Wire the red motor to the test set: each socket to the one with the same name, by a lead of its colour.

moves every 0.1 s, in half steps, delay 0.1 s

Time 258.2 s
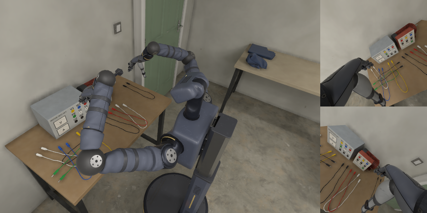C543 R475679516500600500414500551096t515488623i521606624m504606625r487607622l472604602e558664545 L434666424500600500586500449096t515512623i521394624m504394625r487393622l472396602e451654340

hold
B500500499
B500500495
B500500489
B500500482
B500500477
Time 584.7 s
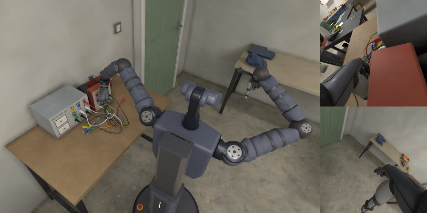C543 R643679480500600500549500587096t515488623i521606624m504606625r487607622l472604602e672664398 L409756523500599516511484598000t518457605i519448608m506455562r490457556l478458551e456656496

Lt505476479
hold
hold
L489500501502506501500t505477480
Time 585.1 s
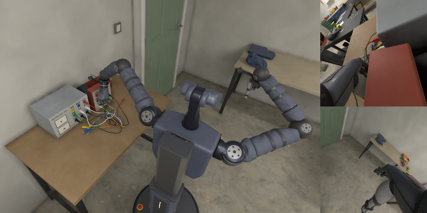C543 R643679480500600500549500587096t515488623i521606624m504606625r487607622l472604602e672664398 L409756524500599516510484598000t518456605i519447608m506455562r490457556l478458551e456657496

L495500493502510501500t503484487i505520484m500500502r500501502l500501501
L498500493t501499496i501504495m500502507r500501503l501502505
Lt500510501i499492499m500501507r500502508
Lt500512503i499489500m500501508r500502507l501501506
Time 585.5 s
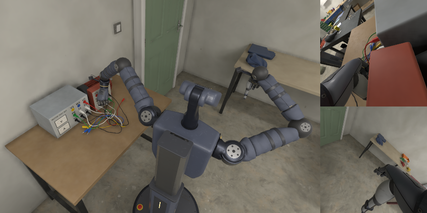C543 R642679480500600500549500587096t515488623i521606624m504606625r487607622l472604602e672664398 L409757523500599517514484598000t517459605i519448607m506456567r490458559l479460554e457655496

Lt501512503i499489501
Lt500505500i499495501m500501503r500501503l500501502
Lt500500499i500500501m500500502l500500501
Ll500500501
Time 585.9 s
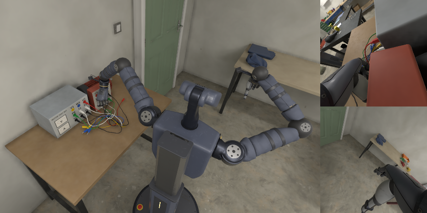C543 R642679480500600500549500587096t515488623i521606624m504606625r487607622l472604602e672664398 L408756523500599516514484598007t518469606i518437608m506457574r490460566l479461559e457655496

Li500501500
hold
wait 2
L505486497
L512472492
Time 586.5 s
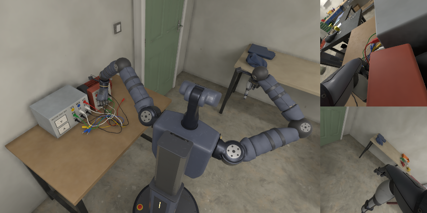C543 R642679480500600500549500587096t515488623i521606624m504606625r487607622l472604602e672664398 L409756523500599516514484598007t518469606i518437608m507457574r490460566l479461559e457654495

L525460482497494503500
L535454469495488503500e530456485
L528438459495484503500e530448475
L513430452493484505500e530448473
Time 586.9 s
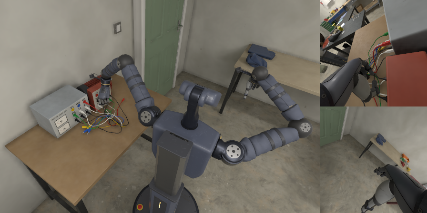C543 R642679480500600500549500587096t515488623i521606624m504606625r487607622l472604602e672664398 L414747518498599514509486599007t518469606i518437608m507457574r490460566l479461559e463645492

L507448444491478508500e525462482
L503474438490470510500
L503492436490466510500
L502500437488466508500
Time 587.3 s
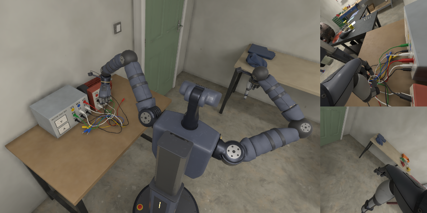C543 R642679480500600500549500587096t515488623i521606624m504606625r487607622l472604602e672664398 L415738507490599508494491599007t518469606i518437608m507457574r490460566l479461559e467639489

L502508437487468510500
L502512440490470510500
L501522444491476508500
L500530452493484505500
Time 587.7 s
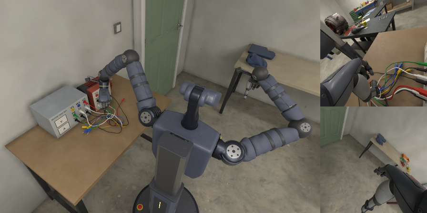C543 R642679480500600500549500587096t515488623i521606624m504606625r487607622l472604602e672664398 L415740492482598496469498595007t518469606i518437608m507457574r490460566l479461559e469640491

L500530464496490502500
L501522480499494502500
L500512490
hold
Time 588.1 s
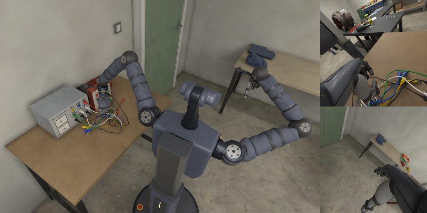C543 R642679480500600500549500587096t515488623i521606624m504606625r487607622l472604602e672664398 L415745485480598492463500593007t518469606i518437608m507457574r490460566l479461559e467642492

hold
hold
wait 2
L499500502
hold
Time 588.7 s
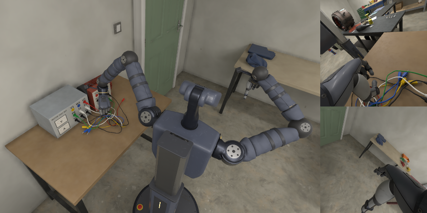C543 R642679480500600500549500587096t515488623i521606624m504606625r487607622l472604602e672664398 L415745485480598493463500593007t518469606i518437608m507457574r490460566l479461559e467642492

hold
hold
L495508509
L492516519498502499500
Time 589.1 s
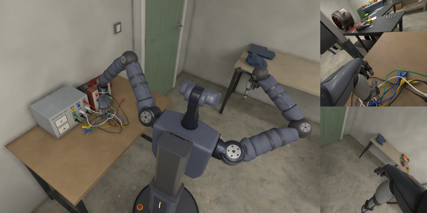C543 R642679480500600500549500587096t515488623i521606624m504606625r487607622l472604602e672664398 L415746485480598493463499593007t518469606i518437608m507457574r490460566l479461559e467642492

L490524528e481524511
L489528532e480528509
L489532532500502500500
L490534528
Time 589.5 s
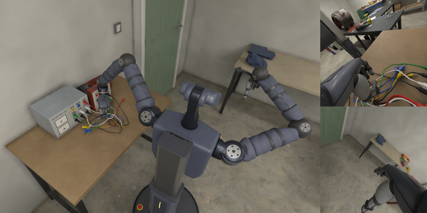C543 R642679480500600500549500587096t515488623i521606624m504606625r487607622l472604602e672664398 L412752492481598492464501593007t518469606i518437608m507457574r490460566l479461559e463649495

L493538525
L494540521
L494532513
L495522509
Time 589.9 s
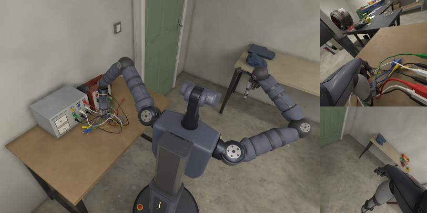C543 R642679480500600500549500587096t515488623i521606624m504606625r487607622l472604602e672664398 L411760497481598492464501593007t518469606i518437608m507457574r490460566l479461559e460657498

L499512504
hold
hold
hold
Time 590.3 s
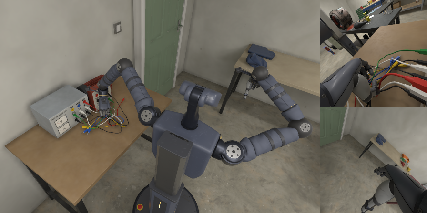C543 R642679480500600500549500587096t515488623i521606624m504606625r487607622l472604602e672664398 L411761497481598492464501593007t518469606i518437608m507457574r490460566l479461559e459658499

L506506499500504500500
L510512500500506500500
L510516500
L507518501500504500500
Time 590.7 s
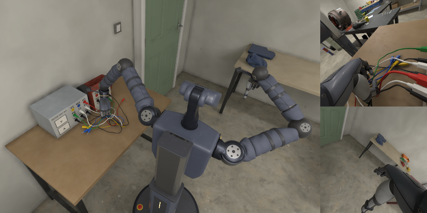C543 R642679480500600500549500587096t515488623i521606624m504606625r487607622l472604602e672664398 L412764497480598493467500594007t518469606i518437608m507457574r490460566l479461559e460658499

L503518500
L500516500
hold
L500502500
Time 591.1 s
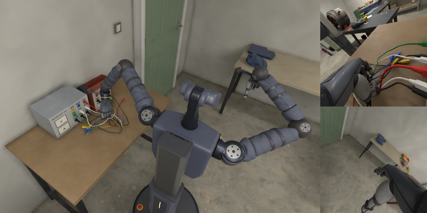C543 R642679480500600500549500587096t515488623i521606624m504606625r487607622l472604602e672664398 L413767497480598493468501595007t518469606i518437608m507457574r490460566l479461559e459660500

hold
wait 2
L500502500t500497500i501504500
Lt500496500i501505500
Li501505500
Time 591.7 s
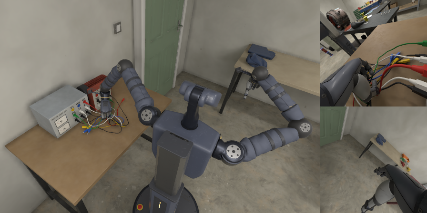C543 R642679480500600500549500587096t515488623i521606624m504606625r487607622l472604602e672664398 L413767497480598493468501595006t518468606i518438608m507457574r490460566l479461559e459660500

Lt500497500i500505500
Li500505500
Lt499498500i500505500
Lt500497500i501505499
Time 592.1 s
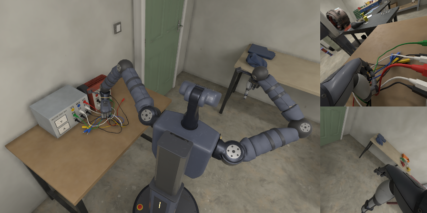C543 R642679480500600500549500587096t515488623i521606624m504606625r487607622l472604602e672664398 L413767497480598493468501595000t518464607i519445608m507457574r490460566l479461559e459661500

Lt500497500i501505499
Lt500496499i501505498
Lt500495499
Lt500497498
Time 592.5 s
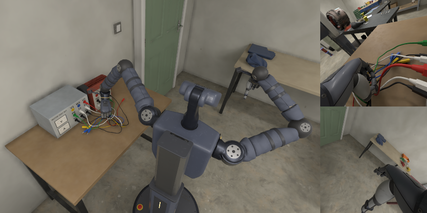C543 R642679480500600500549500587096t515488623i521606624m504606625r487607622l472604602e672664398 L413767497480598493468501595000t518462607i519448609m507457574r490460566l479461559e459661500

Lt501492495i502508494m500500498r500500498l500500498
Lt502487491i503513490m500500497r500500497
Lt501485491i503514490m500500497r500500497l501500497
Lm500500497r500500497
L503492500m500500497r500500497l501499497
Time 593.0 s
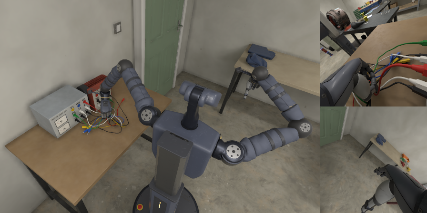C543 R642679480500600500549500587096t515488623i521606624m504606625r487607622l472604602e672664398 L413767497480598493468501595000t518461606i519449608m507457571r490460563l479461557e459661500

L506486502500498500500m500500497r500500497
L511478506m500500497r500500497l500500498
L512474507500498500500m500500497r500500497l500500498e508480493
L516468513500496500500m500500497l500500498
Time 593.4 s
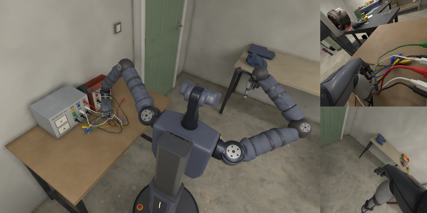C543 R642679480500600500549500587096t515488623i521606624m504606625r487607622l472604602e672664398 L414764498480598493467501594000t518461606i519449608m507456568r490460560l479460554e461659500

L519462515m500500497r500499498l500499498
L522460515500496500500m500499498
L525458517500496500500m500499498l500499499
L523458516500496500500m500499499r499499499l500499499
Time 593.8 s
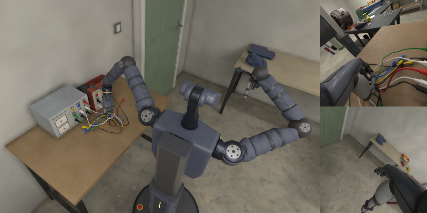C543 R642679480500600500549500587096t515488623i521606624m504606625r487607622l472604602e672664398 L418756501481598492464500593000t518461606i519449608m507456564r491459557l479459552e466652499

L523456513500496500500
L521456509500494500500r499499499
L516456505500492500500r500498499e513472487
L513460500500492500500e508476486
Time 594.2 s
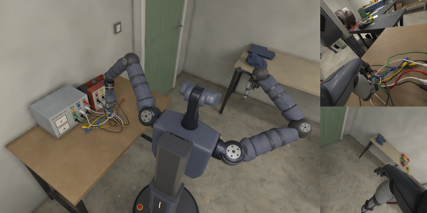C543 R642679480500600500549500587096t515488623i521606624m504606625r487607622l472604602e672664398 L423747504481598492462500592000t518461606i519449608m507455563r490459556l478458551e469647497

L511464499500494500500e508480486
L508472499498496499500e508486491
L506478499498496499500
L503488500
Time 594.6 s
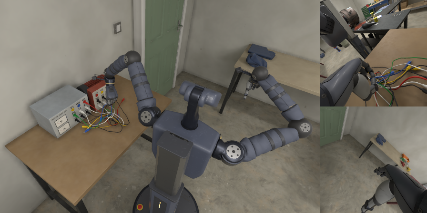C543 R642679480500600500549500587096t515488623i521606624m504606625r487607622l472604602e672664398 L425739504481598491457501590000t518461606i519449608m507455563r490457556l478458551e472642494

hold
hold
hold
L503498493500494500500
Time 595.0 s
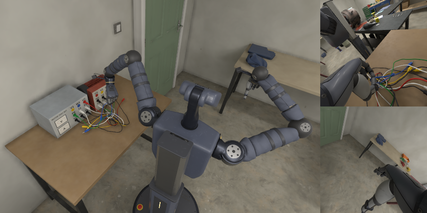C543 R642679480500600500549500587096t515488623i521606624m504606625r487607622l472604602e672664398 L425738504482598490456501590000t518461606i519449608m507455563r490457556l478458551e472642494

L508494486502486501500
L513492477502480501500
L515492471500478500500
L514494463498476499500
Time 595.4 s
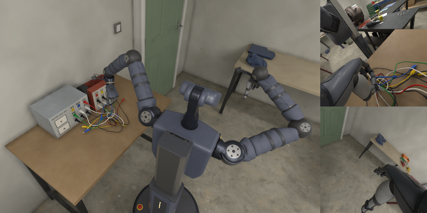C543 R642679480500600500549500587096t515488623i521606624m504606625r487607622l472604602e672664398 L427737501482598489449500586000t518461606i519449608m507455563r490457556l478458551e472641493

L513498459500476500500
L511502455500478500500
L509506451500478500500
L506512451500478500500
